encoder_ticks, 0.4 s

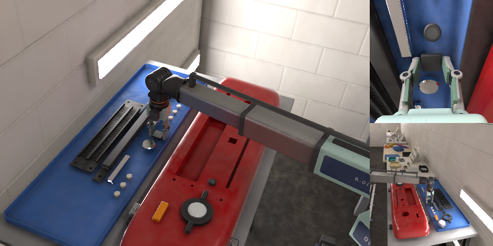R joints 63 88 201 202 0 -88 -104, 438 -768 7, -1 0 -100, -66 76 1, 41. Torso joints 651. Base. Camera 917 268 1006, -38 -67 -64, -89 45 6
2766,3044,201,202,2046,1049,864,41,651,0,0,2048

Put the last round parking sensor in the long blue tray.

2766,3055,200,201,2046,1038,863,48,651,0,0,2048
